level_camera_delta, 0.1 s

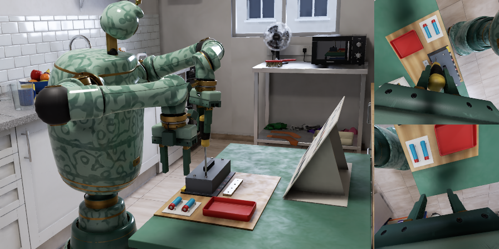R -42 390 1095, 0 100 0, 92 0 -38, 50. L 42 339 1330, -6 100 -5, -52 1 85, 29. Base. Camera 568, -1 24 97, 100 3 0

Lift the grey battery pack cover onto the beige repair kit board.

R500500500 L503501498501442501490 B500500500
